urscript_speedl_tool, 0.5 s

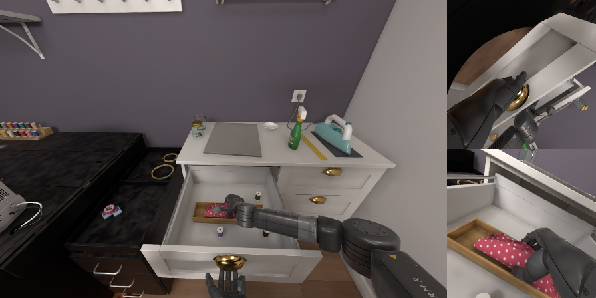R 15 635 438, -24 96 15, -1 -16 99, 40, tips 15 20 125, 21 75 126, 4 74 126, -13 72 122, -27 75 110. L 2 492 187, 3 -22 98, 0 -98 -22, 0, tips 64 -96 79, 23 -81 105, 5 -84 111, -14 -79 106, -23 -37 54. Base. Camera 681, 0 54 84, 100 1 0

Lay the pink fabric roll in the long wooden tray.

speedl(in_tool([0.002, 0.006, -0.012, -0.01, -0.02, -0.01]), a=5) # right
rq_move(92) # right
set_thumb([0.001, -0.009, -0.001]) # right
set_index([0.000, 0.000, 0.000]) # right
set_middle([0.000, 0.006, -0.001]) # right
set_ring([0.000, 0.014, -0.001]) # right
set_little([-0.002, 0.009, 0.001]) # right
speedl(in_tool([0.000, 0.000, 0.000, 0.00, 0.00, 0.00]), a=5) # left
rq_move(255) # left
set_thumb([0.000, 0.000, 0.000]) # left
set_index([0.000, 0.000, 0.000]) # left
set_middle([0.000, 0.000, 0.000]) # left
set_ring([0.000, 0.000, 0.000]) # left
set_little([0.000, 0.000, 0.000]) # left
set_base([0.000, 0.000, 0.000])
